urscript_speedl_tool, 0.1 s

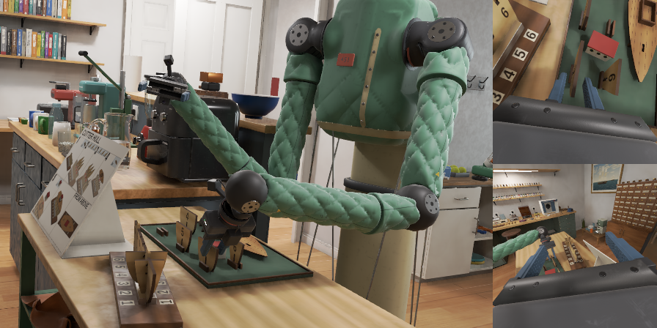R -230 71 1613, -2 7 -100, -99 -15 1, 110. L -41 401 1268, -30 79 54, 88 0 48, 32. Base. Camera 466, 1 15 99, 100 -9 0

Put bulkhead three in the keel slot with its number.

speedl(in_tool([0.000, 0.000, 0.000, 0.00, 0.00, 0.00]), a=5) # right
rq_move(0) # right
speedl(in_tool([0.000, 0.000, 0.000, 0.02, 0.00, -0.04]), a=5) # left
rq_move(255) # left
set_base([0.000, 0.000, 0.00])
